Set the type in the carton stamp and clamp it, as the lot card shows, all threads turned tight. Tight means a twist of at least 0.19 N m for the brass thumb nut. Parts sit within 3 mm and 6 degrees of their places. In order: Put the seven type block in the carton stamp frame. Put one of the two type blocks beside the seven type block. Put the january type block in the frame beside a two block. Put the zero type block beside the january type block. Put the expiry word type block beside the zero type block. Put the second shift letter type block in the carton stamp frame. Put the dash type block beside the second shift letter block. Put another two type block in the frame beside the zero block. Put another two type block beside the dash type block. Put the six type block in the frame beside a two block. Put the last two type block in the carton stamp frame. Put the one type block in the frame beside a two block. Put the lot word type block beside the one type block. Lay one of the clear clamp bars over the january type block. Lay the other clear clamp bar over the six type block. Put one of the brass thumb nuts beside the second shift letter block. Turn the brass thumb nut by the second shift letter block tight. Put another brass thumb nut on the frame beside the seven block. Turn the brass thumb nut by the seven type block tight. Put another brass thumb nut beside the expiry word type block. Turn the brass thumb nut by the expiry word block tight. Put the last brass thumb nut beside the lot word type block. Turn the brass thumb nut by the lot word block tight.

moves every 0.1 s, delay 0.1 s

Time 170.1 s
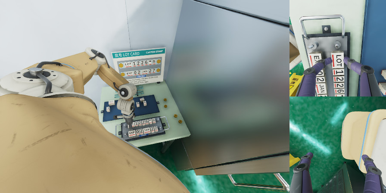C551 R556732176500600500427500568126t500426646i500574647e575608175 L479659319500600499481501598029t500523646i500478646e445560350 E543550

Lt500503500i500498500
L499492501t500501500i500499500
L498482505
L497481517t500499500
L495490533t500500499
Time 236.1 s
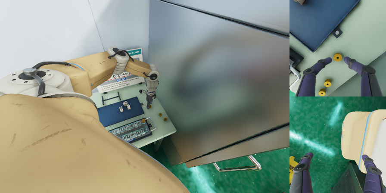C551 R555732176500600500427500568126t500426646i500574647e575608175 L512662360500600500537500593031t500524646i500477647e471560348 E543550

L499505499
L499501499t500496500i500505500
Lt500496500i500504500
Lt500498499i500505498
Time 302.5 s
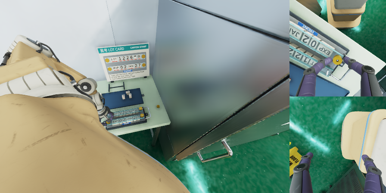C551 R556732176500600500427500568126t500426646i500574647e576608175 L441653321500600500442500418029t500523646i500477647e403543333 E543550

L501499499500446500500t500489496i500518493
L500499499500466500500t500480491i500531485
L499498499500488500500t500473486i500540476
L499498498i500538478
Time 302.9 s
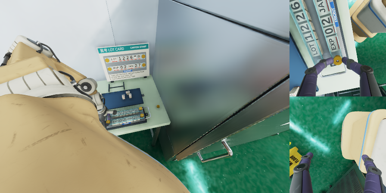C551 R556732176500600500427500568126t500426646i500574647e576608175 L442653321500600500501500400019t500518645i500483645e403544333 E543550

Lt500473487i500538478
L500498498501504500500t500473486i500539476
L500498498501523500500t500472486i500540476
L500498498500543500500i500541475
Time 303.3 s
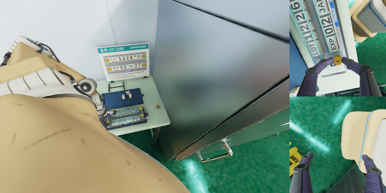C551 R556732176500600500427500568126t500426646i500574647e576608175 L442653321500600500487500401018t500517644i500483645e403544333 E543550

L500498498500553500500
L500498499500553500500
L500498499500554501500
L500498499500554500500
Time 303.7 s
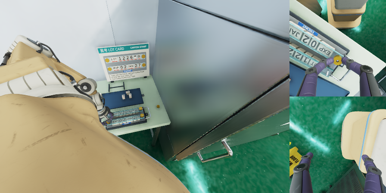C551 R556732176500600500427500568126t500426646i500574647e576608175 L442653321500600500426500432018t500517644i500483645e403543333 E543550

L500498499500555500500
L500498499500554500500
L501498499501553500500
L501498499501554500500
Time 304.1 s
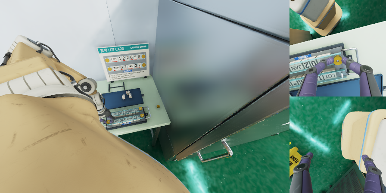C551 R556732176500600500427500568126t500426646i500574647e576608175 L441653321500600500402500518018t500518645i500483645e403544333 E543550

L501497499500554500500
L501497499500554500500
L501498499500554500500
L501498499500553500500
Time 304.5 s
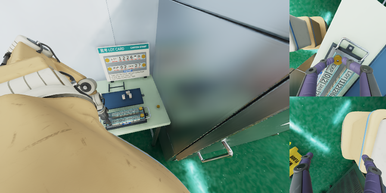C551 R556732176500600500427500568126t500426646i500574647e576608175 L442653321500600500438500579018t500518645i500483645e403543333 E543550

L501498499500554500500
L502497499500554500500
L502497498500555500500
L502498498500554500500
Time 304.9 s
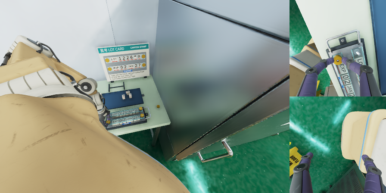C551 R556732176500600500427500568126t500426646i500574647e576608175 L441653321500600500515500599018t500518645i500483645e403544333 E543550

L502498498500555500500
L501497498500551499500
L501497498500541499500
L501498498500528500500
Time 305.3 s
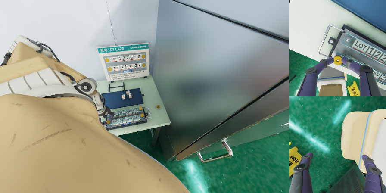C551 R556732176500600500427500568126t500426646i500574647e576608175 L441653321500600500583500555018t500518645i500483645e403543333 E543550

L501498497500522500500
L501497497500520500500
L501497498500520500500
L501498498500519500500
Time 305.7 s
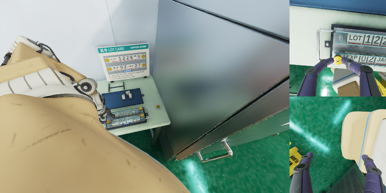C551 R556732176500600500427500568126t500426646i500574647e576608175 L442653321500600500596500527018t500518645i500483645e403544333 E543550

L501498498500515500500
L501497498500510500500
L501497498500507500500
L501498498500507500500
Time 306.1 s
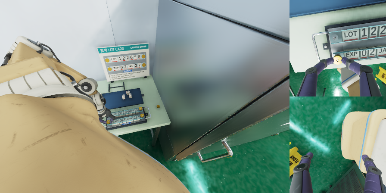C551 R556732176500600500427500568126t500426646i500574647e576608175 L442653321500600500599500511018t500517645i500483646e403544333 E543550

L501498498500507499500
L500497498500507499500
L500498499500500500500
hold
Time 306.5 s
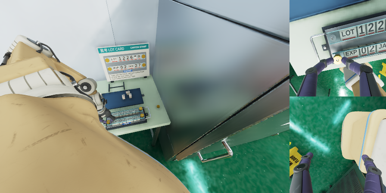C551 R556732176500600500427500568126t500426646i500574647e576608175 L442653321500600500600500503018t500517645i500483646e403543333 E543550

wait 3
Lt500474486i500539476
Lt500487494i500521491
Lt500501500i500500501
Lt500502500i500498500
Lt500503500i500497500
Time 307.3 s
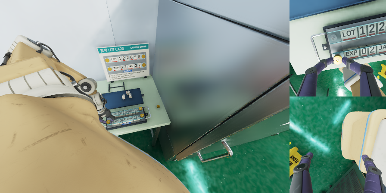C551 R556732176500600500427500568126t500426646i500574647e576608175 L441653321500600500600500506021t500519645i500482646e403543333 E543550

L501499499
hold
hold
hold
L503494500500498500500
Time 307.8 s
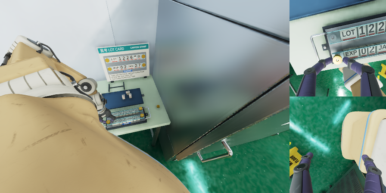C551 R556732176500600500427500568126t500426646i500574647e576608175 L442653321500600500600500505026t500521645i500479646e403544333 E543550

L507486502500495500500
L519485507500483500500
L533492513500465500500i500500499
L541498517500454501500t500501501i500499500
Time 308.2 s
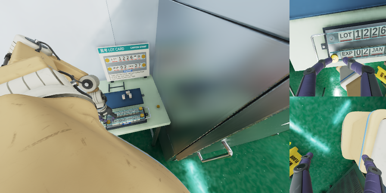C551 R556732176500600500427500568126t500426646i500574647e576608176 L446649323501600500598499518026t500521645i500479646e404544334 E543550

L545499519500449501500t500502501i500498500e531551510
L546499519500449501500t500502501e541535517
L547499519500449501500e546520521
L546499518500450501500t500501500e547508522
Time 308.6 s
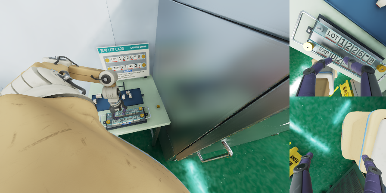C551 R556732176500600500427500568126t500426646i500574647e576608175 L467649332501600499554500584029t500523646i500477646e420565340 E543550

L546499519501448501500e548499522
L546498519501448500500e548493519
L545497518501449500500e546488516
L545498518500449500500e548485513
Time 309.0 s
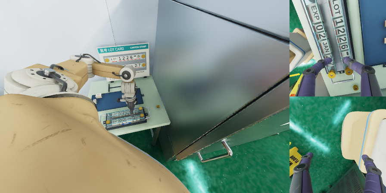C551 R556732176500600500427500568126t500426646i500574647e576608175 L484649340500600500488500599030t500524646i500477646e436564347 E543550

L546498519500448500500e550482510
L546498519501449500500e548485505
L546498520502449500500e546493499
L545498519501449499500
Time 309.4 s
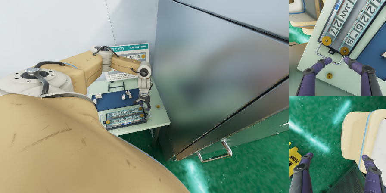C551 R555731176500600500427500568126t500426646i500574647e576608175 L504649349500600499422500563030t500524646i500477646e457557351 E543550

L544500518501449499500
L539506516501453500500
L532513513501458500500
L522519508501465499500
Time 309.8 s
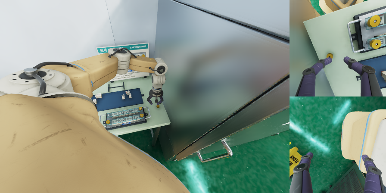C551 R555731176500600500427500568126t500426646i500574647e576608175 L523650357499600500400499494030t500524646i500477646e477559346 E543550

L511523503501472499500
L503517501501482499500
L500508500
L499502499
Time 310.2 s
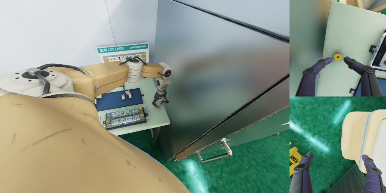C551 R555731176500600500427500568126t500426646i500574647e575608175 L530658360500600500412500452030t500524646i500477646e487564339 E543550

hold
L498499499500500500500
hold
hold
hold
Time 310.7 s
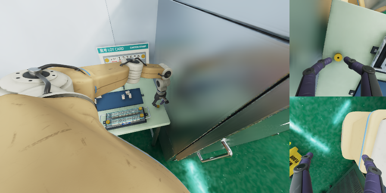C551 R555731176500600500427500568126t500426646i500574647e575608175 L530659360500600500412500452030t500524646i500477646e487565339 E543550

hold
L498499499
L497498499
L497498499
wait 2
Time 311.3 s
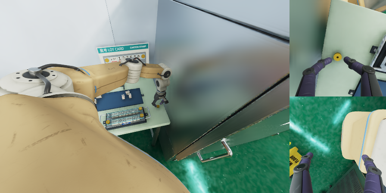C551 R555731176500600500427500568126t500426646i500574647e576608175 L529659360500600500412500452030t500524646i500477646e486565340 E543550

hold
L499502499
L499506499
L498509499
L498508499t500496500i500504500
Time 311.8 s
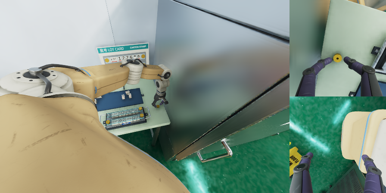C551 R555731176500600500427500568126t500426646i500574647e576608175 L529661360500600500412500452030t500524646i500477646e487566339 E543550

L499505499
L499502499t500496500
Lt500496500i500504500
Lt500499500i500502500
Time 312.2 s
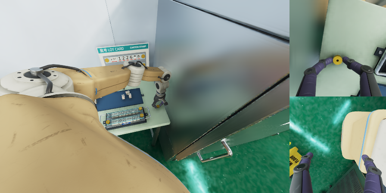C551 R555731176500600500427500568126t500426646i500574647e575608175 L529664360500600500412500452023t500520646i500480646e489567337 E543550

Lt500495498i500508497
L499496499t500491497i500514495
L497485499500498500500t500490496i500515494
L494473498500495500500t500490496i500515495
L488469496500493500500
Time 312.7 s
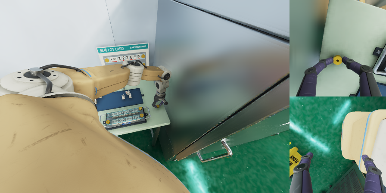C551 R555731176500600500427500568126t500426646i500574647e575608175 L528660360500600500413500450020t500518645i500482646e484565341 E543550

L483469495500491500500e474485517
L476475493500489500500e471483517
L468482491499488500500e468484516
L461490489499487500500e462487513
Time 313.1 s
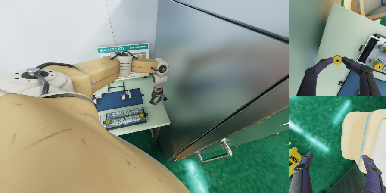C551 R555732176500600500427500568126t500426646i500574647e575608175 L520648358500600502422501438020t500518645i500482646e470558348 E543550

L456494487499485500500e460486511
L451497485499484500500e456491507
L450499485499484500500e454497502
L449500485499484500500e453499498
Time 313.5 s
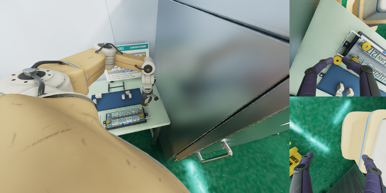C551 R555731176500600500427500568126t500426646i500574647e575608175 L504646353500600501435501424020t500518645i500482646e456555351 E543550

L449499486499484501500e453498495
L449499486499484501500e454496492
L450499485499484500500e456493489
L451499485499484500500
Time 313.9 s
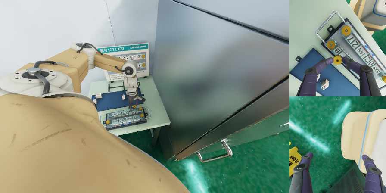C551 R556732176500600500427500568126t500426646i500574647e576608175 L479647347500600501458501409020t500518645i500482646e430553348 E543550

L450499486499484500500
L450499486500484500500
L450499485500484500500
L452499485499484500500
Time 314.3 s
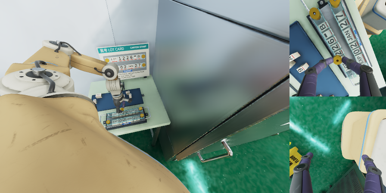C551 R556732176500600500427500568126t500426646i500574647e576608175 L460647342500600501478501402020t500518645i500482646e415549342 E543550

L455499487499485500500
L464500489500489500500
L476501492500493500500
L488501496
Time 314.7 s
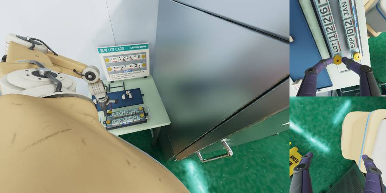C551 R556732176500600500427500568126t500426646i500574647e576608175 L440648336500600500501500400020t500518645i500482646e400540330 E543550

L497500499500499500500
hold
hold
hold
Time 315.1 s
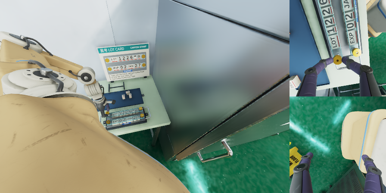C551 R556732176500600500427500568126t500426646i500574647e576608175 L438648336500600500503500400020t500518645i500482646e400540330 E543550

hold
hold
L502499498
hold
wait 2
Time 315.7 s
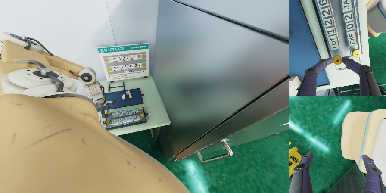C551 R556732176500600500427500568126t500426646i500574647e576608175 L439648336500600500503500400020t500518645i500482646e400540330 E543550

L501498498
L502499498
hold
hold
L500499499
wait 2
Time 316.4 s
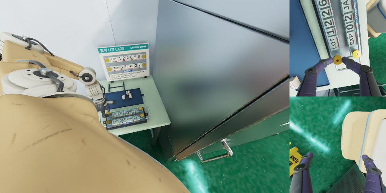C551 R556732176500600500427500568126t500426646i500574647e576608175 L439649336500600500503500400020t500518645i500482646e400540330 E543550

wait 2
L500499498
hold
L499500499
L499501499
L500502498
L500502498
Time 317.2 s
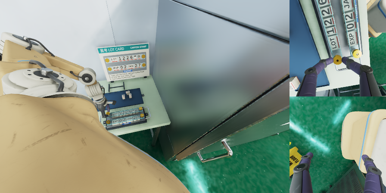C551 R556732176500600500427500568126t500426646i500574647e576608175 L439650336500600500503500400020t500518645i500482646e400540331 E543550

L500503499
L501503499
L501502499
hold
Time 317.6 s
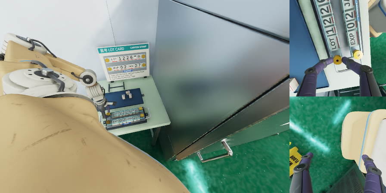C551 R556732176500600500427500568126t500426646i500574647e576608175 L439651335500600500503500400020t500518645i500481646e401541331 E543550

hold
L501498499500524500500
L501499499500548500500
L500499499500557500500
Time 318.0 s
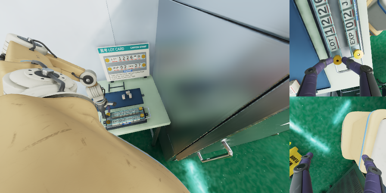C551 R556732176500600500427500568126t500426646i500574647e576608175 L439652335500600500489500401020t500518645i500482646e401542331 E543550

L500498499500558500500
L501499499500559500500
L501499499500557500500
L501498500500558500500
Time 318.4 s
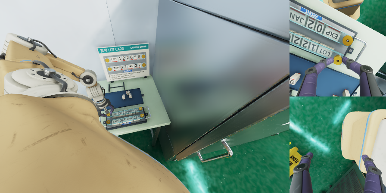C551 R556732176500600500427500568126t500426646i500574647e576608175 L439652335500600500416500445020t500519645i500482646e401542332 E543550

L501499500500558500500
L501499499501559500500
L502498499501558500500
L502499500500557500500
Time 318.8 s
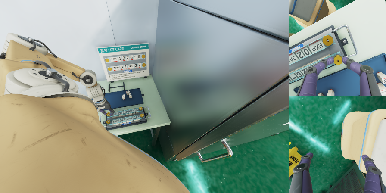C551 R556732176500600500427500568126t500426646i500574647e576608175 L439652335500600500408500539020t500519645i500483646e401541332 E543550

L502499500500559500500
L502498499500559500500
L502498499500557500500
L502499499500557500500
